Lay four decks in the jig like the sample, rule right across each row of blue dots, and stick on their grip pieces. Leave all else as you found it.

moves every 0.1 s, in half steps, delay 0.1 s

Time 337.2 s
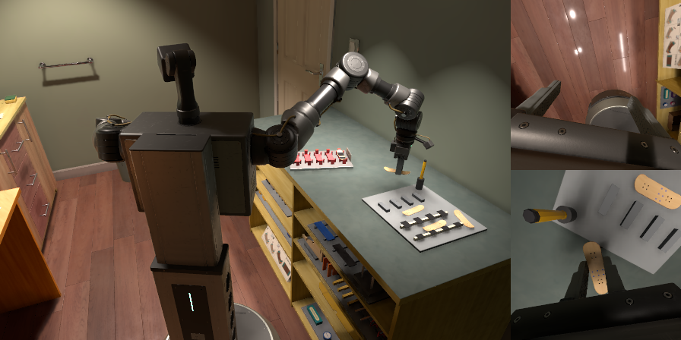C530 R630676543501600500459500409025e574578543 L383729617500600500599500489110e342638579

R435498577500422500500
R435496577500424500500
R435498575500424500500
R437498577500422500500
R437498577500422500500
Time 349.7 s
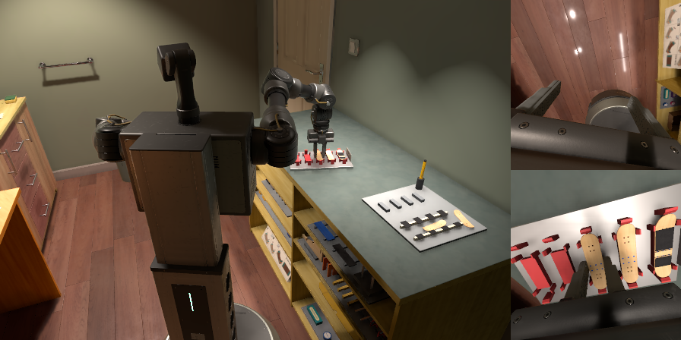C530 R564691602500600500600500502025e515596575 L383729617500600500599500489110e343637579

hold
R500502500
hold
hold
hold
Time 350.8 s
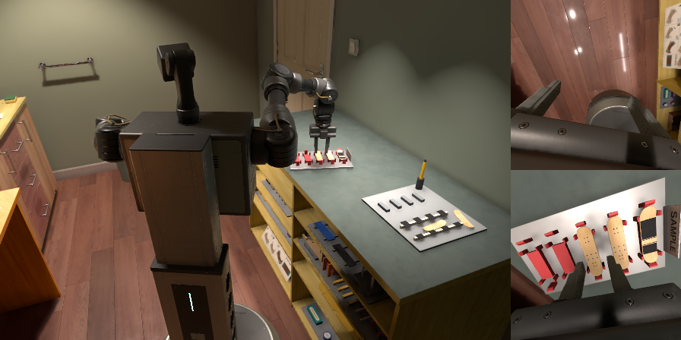C530 R567682599500600500600500495036e515590573 L383729617500600500599500489110e343637579

R557478439500538500500
R567486429498546500500e552476488
R578494416498556502500
R588498408500566500500
R592502404500574500500
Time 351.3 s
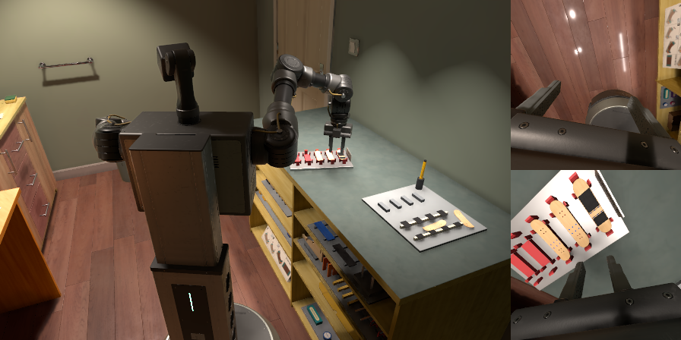C530 R581676583500600500591500459036e526583570 L383729617500600500599500489110e343637579

R592502404500576500500
R588502406500576500500
R586500406498578498500
R584500408498578500500
R584500410500578500500
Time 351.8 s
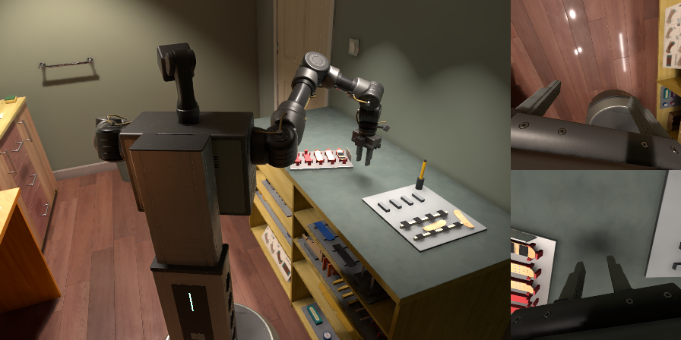C530 R604677559500600500546500411036e548581563 L383729617500600500599500489110e343637579

R584502412500578500500e589488440
R580502414500576500500e583486434
R582502412500576498500
R582500412500576498500
R584500410498578500500
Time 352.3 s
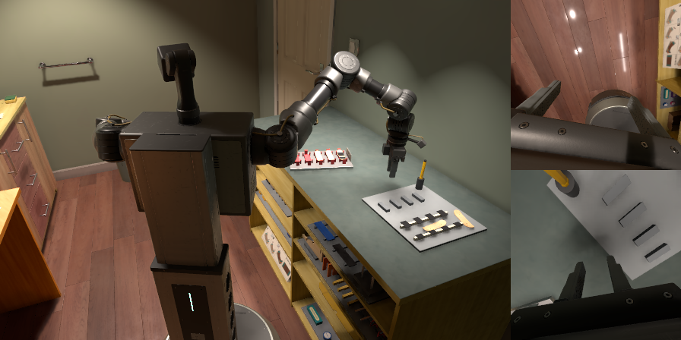C530 R625677536500600501480500402036e571578547 L383729617500600500599500489110e342637579

R586500408500578500500
R590502404500578500500
R592502402500576498500
R590502402500572498500
R590502404500568500500
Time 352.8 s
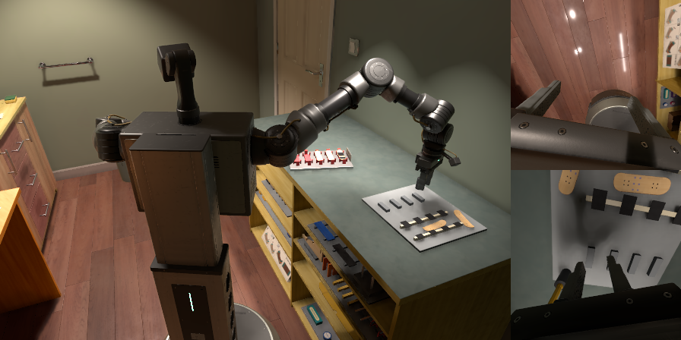C530 R647677513500600500422500437036e590579522 L383729617500600500599500489110e342637579

R584510410500562500500
R576518419500552498500
R561528437500540498500
R546534454498530498500
R527538471498520498500
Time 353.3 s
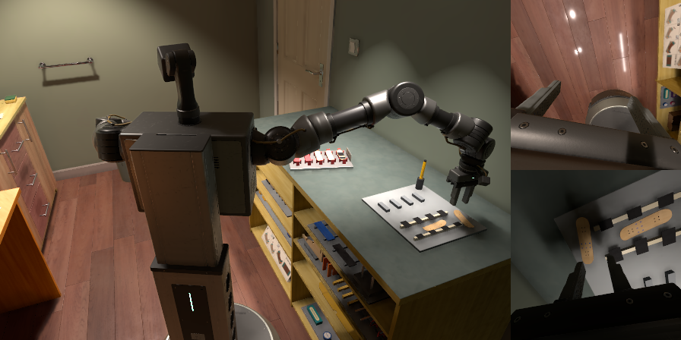C530 R668682490500600500401500485036e604592491 L383729617500600500599500489110e342637579

R513534485500512498500
R506522494500506500500
hold
hold
hold
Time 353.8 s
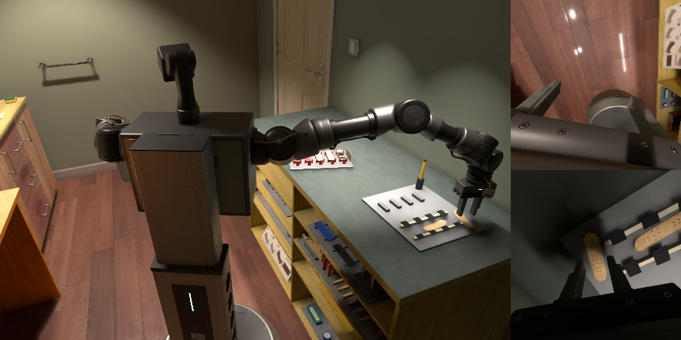C530 R671688487500600500400500493036e605597489 L383729617500600500599500489110e342637579

hold
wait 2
R500512502
R500524502
R500528502
R500524500
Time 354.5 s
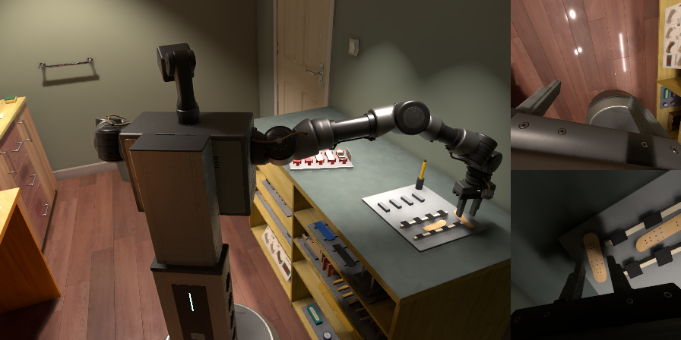C530 R671691487500600500400500493036e606600489 L383729617500600500599500489110e342637579

R498518500
R498512500
R500508500
hold
R500502500
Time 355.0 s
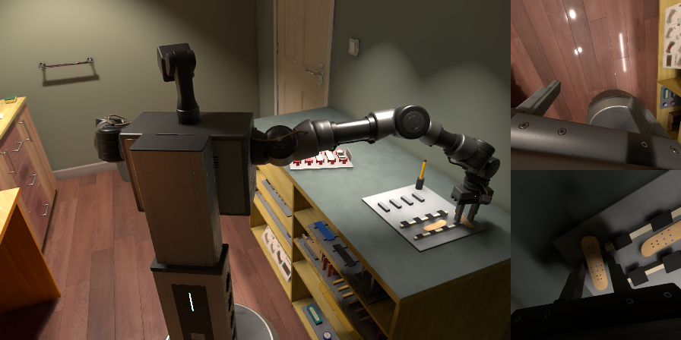C530 R671695487500600500400500493036e606602489 L383729617500600500599500489110e342637579

R500502500500498500487
hold
R500502500500500500500
hold
hold
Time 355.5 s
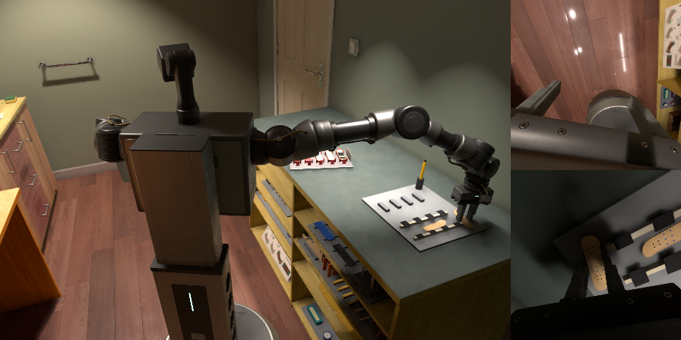C530 R671695487500600500400500493025e606602489 L383729617500600500599500489110e342637579

hold
R498482500500498500500
R496462502500496500500
R490446510500488500500
R479444519500480500500
R463456534500474500500
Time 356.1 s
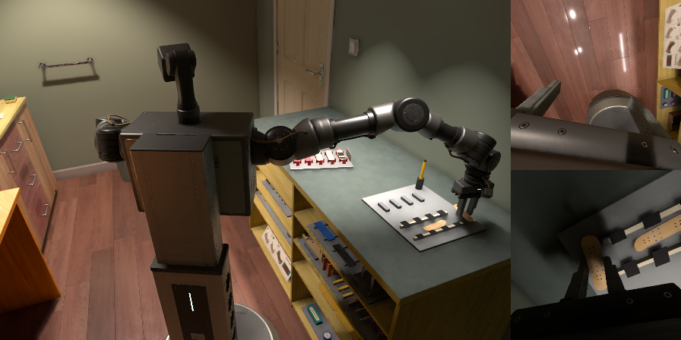C530 R669686489500600500401500485025e604594492 L383729617500600500599500489110e342637579

R450472546500470500500
R433486565500460500500
R419494580500450500500
R408496588500442502500
R404496590500436502500
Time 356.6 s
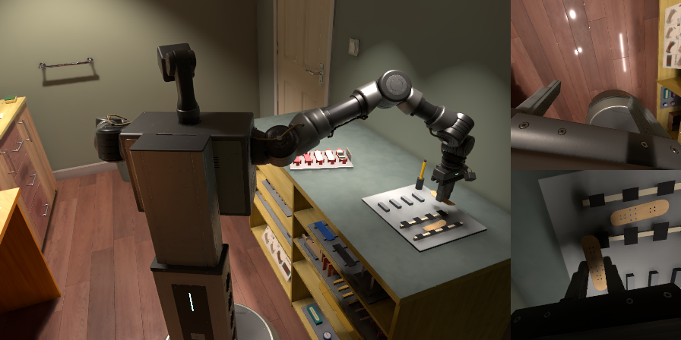C530 R654682504501600500411501454025e597584510 L383729617500600500599500489110e342637579

R404496590500432502500
R404498588500428500500
R404498590500424500500
R406498590500424500500
R408498586498424502500
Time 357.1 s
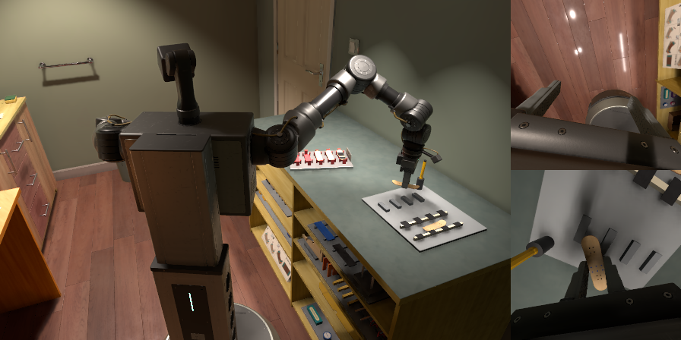C530 R630681527501600500455501411025e580579539 L383729617500600500599500489110e342637579

R408498584500424502500
R410498584500424502500
R410496586500424500500
R410496586500424500500
R410496586500424500500
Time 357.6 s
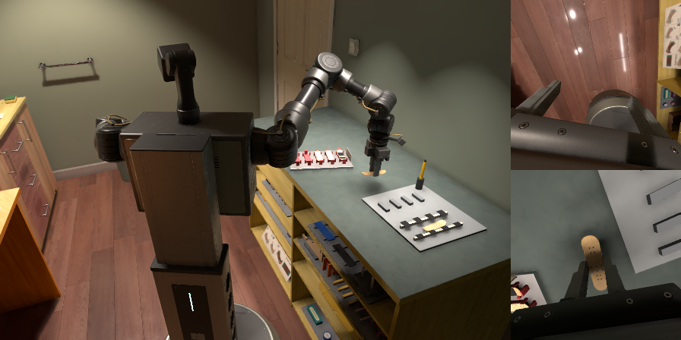C530 R605681551501600500527500404025e551581561 L383729617500600500599500489110e342637579

R408498586500424502500
R408498588500424502500
R408498588500426500500
R404498590500428500500
R404498590500430500500
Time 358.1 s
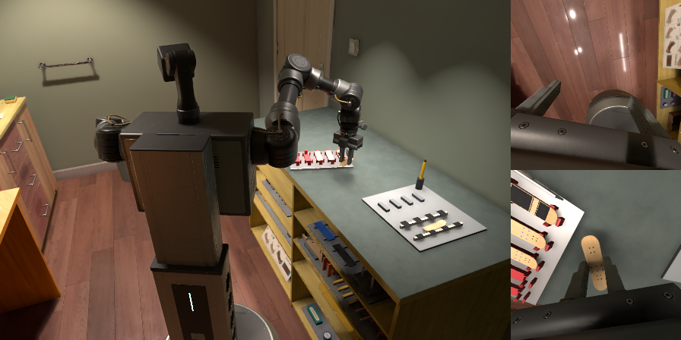C530 R584680571500600500577499436025e531583569 L383729617500600500599500489110e343637579

R404498592502432502500
R406498590500438502500
R408498588500444500500e432504501
R415504580500452500500
R431510565502464500500
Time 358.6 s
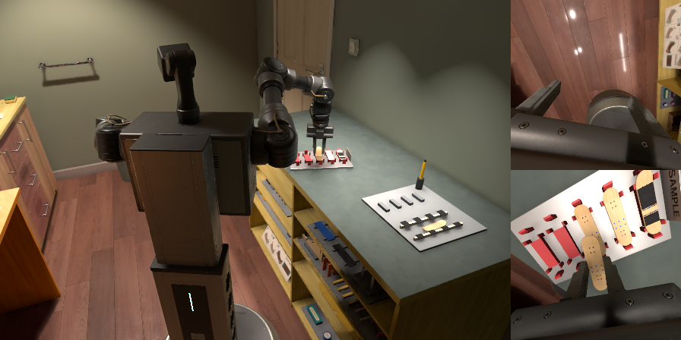C530 R560680594500600499599499486025e509586572 L383729617500600500599500489110e342637579

R454522542502476502500
R477526523502486502500
R492520508500494500500
R498508502500498500500
R500500500
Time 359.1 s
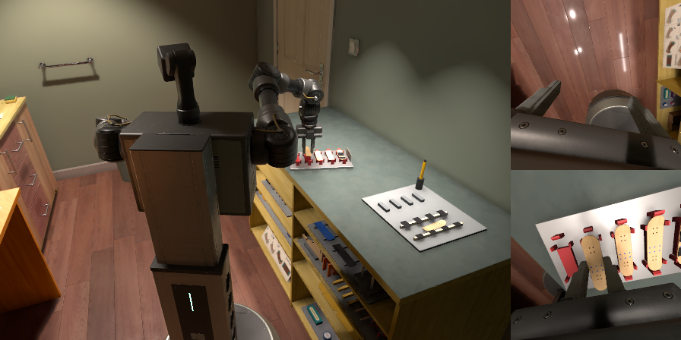C530 R551685602500600500600500502025e503590573 L383729617500600500599500489110e343637579

hold
hold
hold
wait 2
R500510500
R500522500
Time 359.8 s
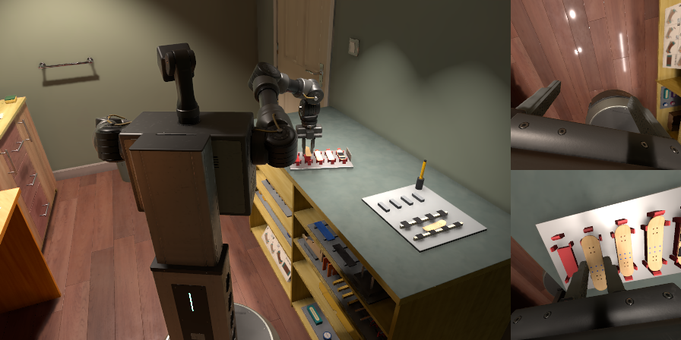C530 R551685602500600500600500502025e503590573 L383729617500600500599500489110e342637579

R500526498
R500522500
R500516498
R500512500
hold
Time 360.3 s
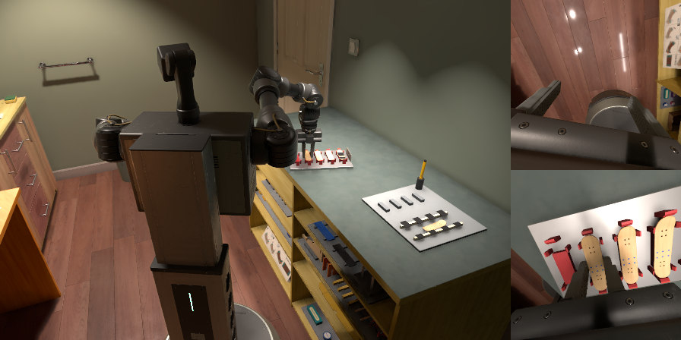C530 R551690602500600500600500502025e504594574 L383729617500600500599500489110e342637579

R500504500500500500511
hold
hold
hold
hold
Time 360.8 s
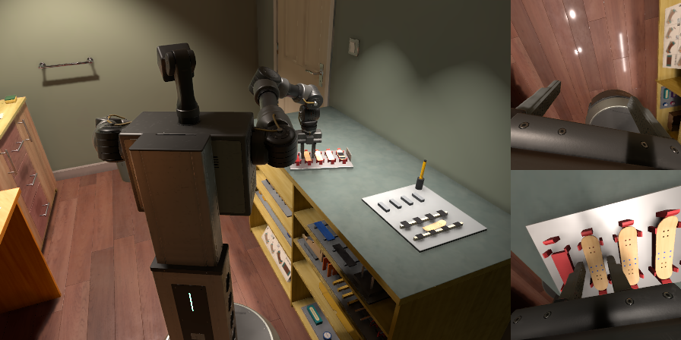C530 R551691602500600500600500502036e504594574 L383729617500600500599500489110e342637579

hold
R504484496
R509466488500500500540
R521456475500498500540
R530462459500496500540
R543472440500496500540
R557480425500494500540
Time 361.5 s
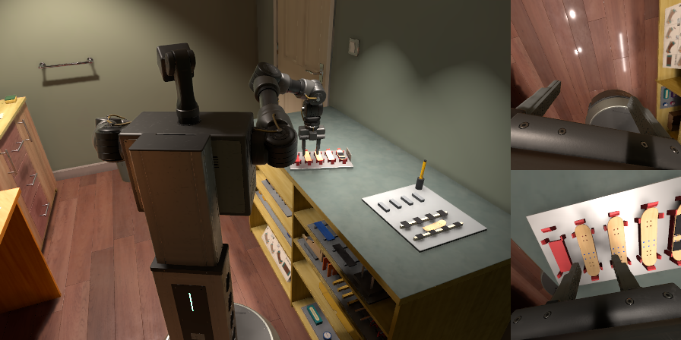C530 R555684598500600500600500504058e504590573 L383729617500600500599500489110e343637579

R568490411500492500538
R574496403500492500500e558492499
R579500394500492500500e568496499
R581500392498490500500e578500497
R583502390498488500500e590502492
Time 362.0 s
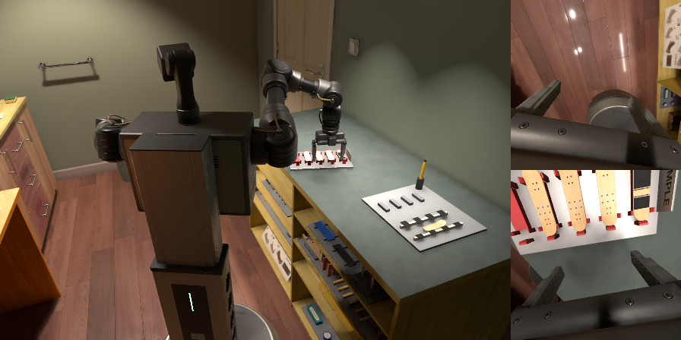C530 R571681575500600501600500510110e516587572 L383729617500600500599500489110e343637579

R581502392498488500500
R581502392500488500500
R579500394500488500500
R579500394500488500500
R581500394500488498500
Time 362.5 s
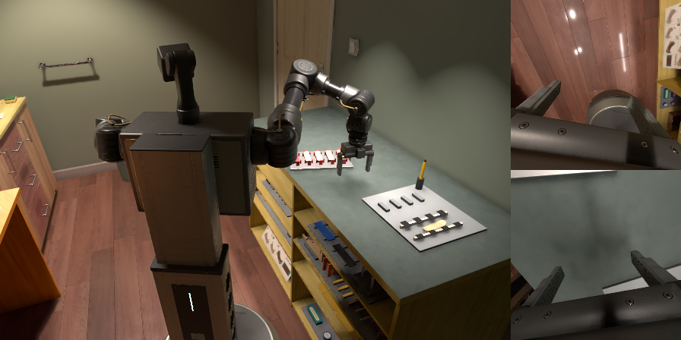C530 R592681548500600501598500520110e540588568 L383729617500600500599500489110e342637579

R581500392500488498500
R581500392498488500500e609490433
R579500392498488500500e605476421
R581500392500488500500
R581500392500490498500
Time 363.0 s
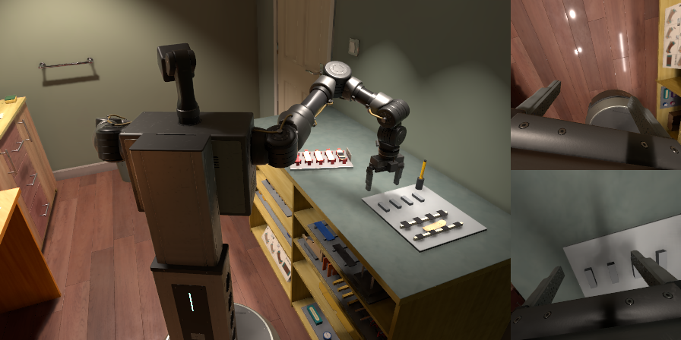C530 R612682520500600500595500531110e568587553 L383729617500600500599500489110e342637579

R581502392500490498500
R579502394500490500500
R577504394500490500500
R572510403500492500500
R564516415500494498500
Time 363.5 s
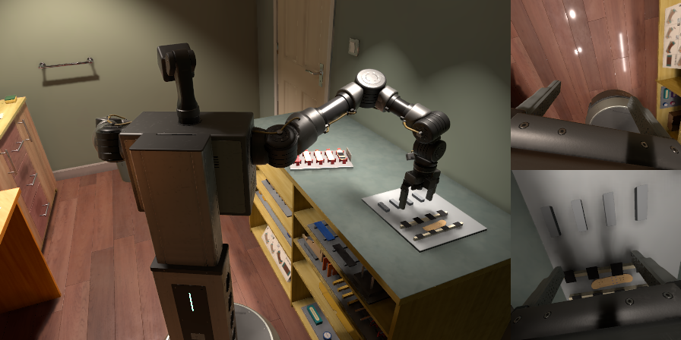C530 R634682490499600500592501540110e593591525 L383729617500600500599500489110e343637579

R545522442
R527522467
R509514488
R502506496
hold
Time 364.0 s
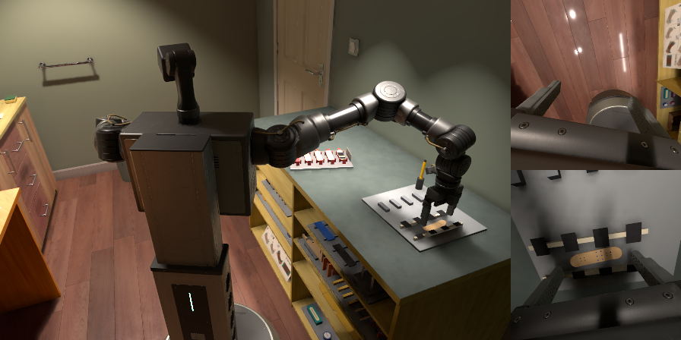C530 R643687479500600500591500542110e599595516 L383729617500600500599500489110e342637579

hold
hold
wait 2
R500510500
R500522500
R500528500
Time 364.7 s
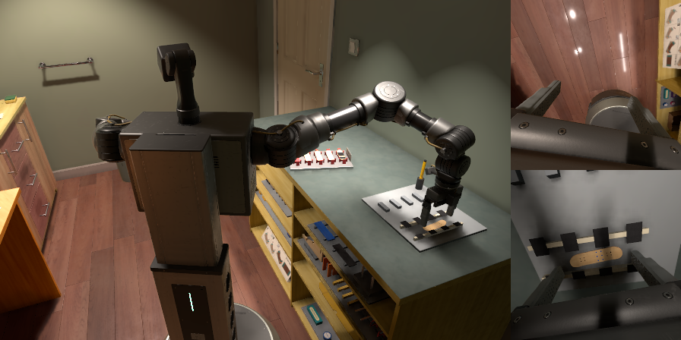C530 R643688480500600500591500542110e599596515 L383729617500600500599500489110e342637579

R500526502
R500518500
R498512500
R498508498
hold
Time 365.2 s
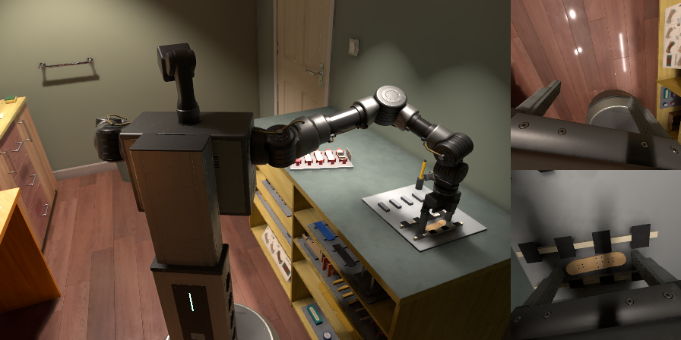C530 R643693480500600500591500542110e600598515 L383729617500600500599500489110e343637579

R500502500
hold
R500500500500498500485
hold
hold
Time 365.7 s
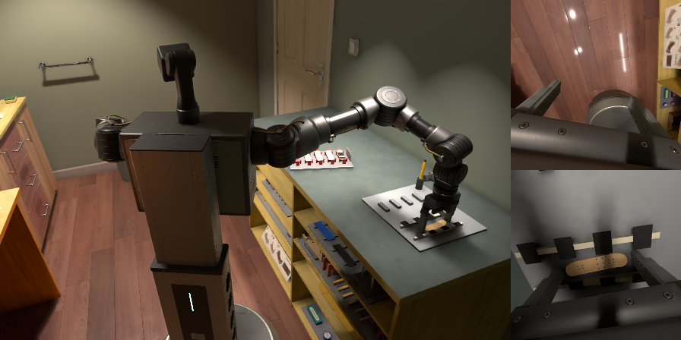C530 R643694480500600500591500542099e600599515 L383729617500600500599500489110e342637579

hold
R500498500500500500497
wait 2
R500500500
hold
R500498500
R500482500
R498464500500502500500
R494456506500506500500
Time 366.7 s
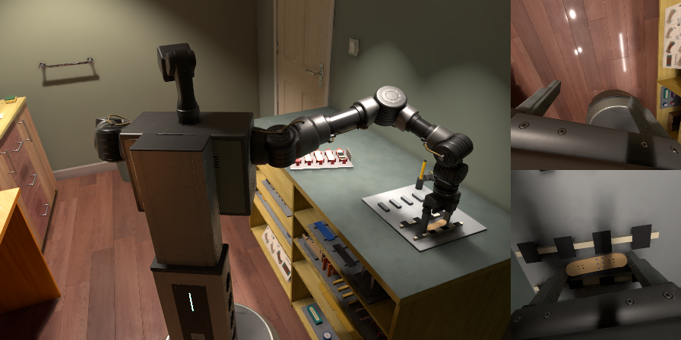C530 R643692480500600500591500542096e599597516 L383729617500600500599500489110e343637579

R491460514500512500500
R481472529500530500500
R472482541500550500500e474466537
R466490550500566500500e470462539
R466492550500574502500
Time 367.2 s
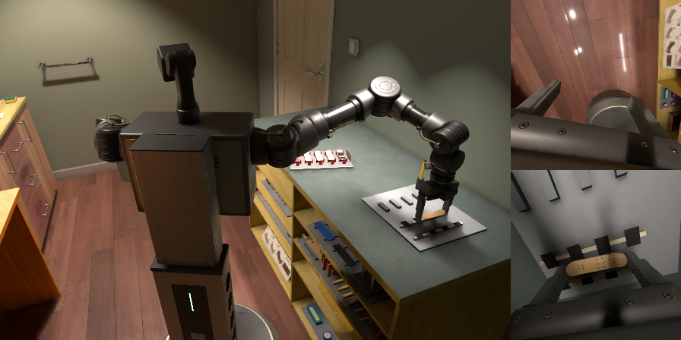C530 R639685485500600500597500523096e596591521 L383729617500600500599500489110e342637579

R468494545498576502500
R470498543498576500500
R472500543500576500500
R470500545500578500500
R468498545500578500500
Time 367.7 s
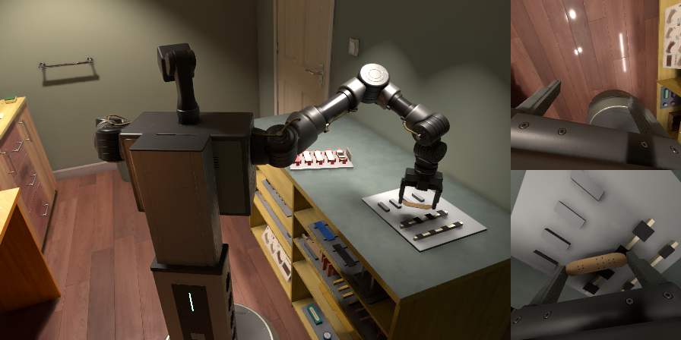C530 R631684497500600500591500458096e588584530 L383729617500600500599500489110e342637579

R468500547500576500500
R468506547500574500500
R468510547500566500500
R474516537500550500500
R483520525500530500500
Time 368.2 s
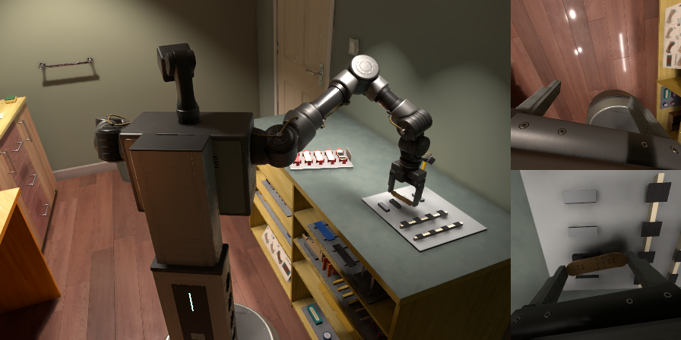C530 R623684509500600500547500412096e581578537 L383729617500600500599500489110e342637579

R492514510500514500500
R498506504
hold
hold
hold
hold
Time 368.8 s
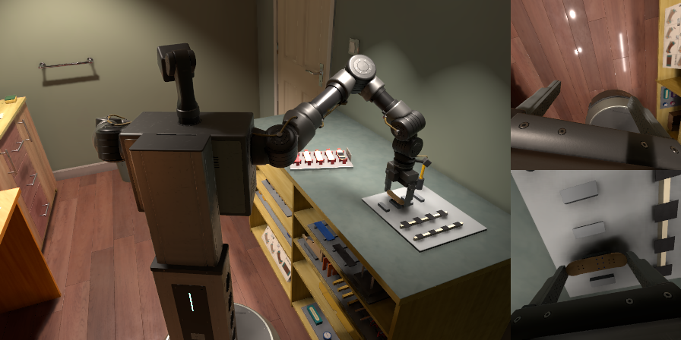C530 R621687512500600500534500406096e579579539 L383729617500600500599500489110e342637579

hold
R500506498
R500512498
R500516498
R500514500e506504496
R500510500
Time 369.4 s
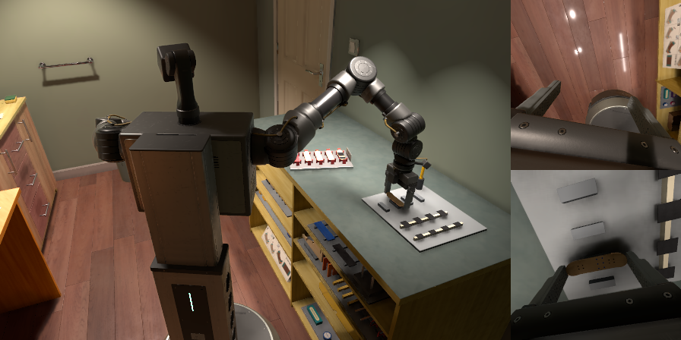C530 R621690512500600500534500406096e580581538 L383729617500600500599500489110e342637579

R500506502
R500504500
R500502500500500500514
hold
hold
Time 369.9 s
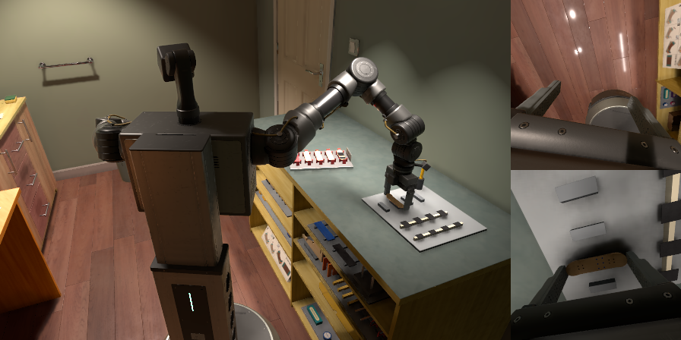C530 R621691512500600500534500406096e581581538 L383729617500600500599500489110e342637579

hold
hold
hold
R500490500500494500500
R500480500500486500500
R500478500500468500500
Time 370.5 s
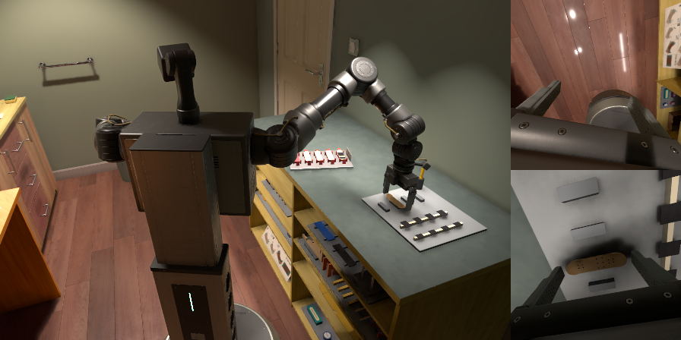C530 R621690512500600500537500407110e581581538 L383729617500600500599500489110e342637579

R498484500500450500500
R500490498500436500500
R500492500500430500460
R500492500500428500460
R500492500500426500460
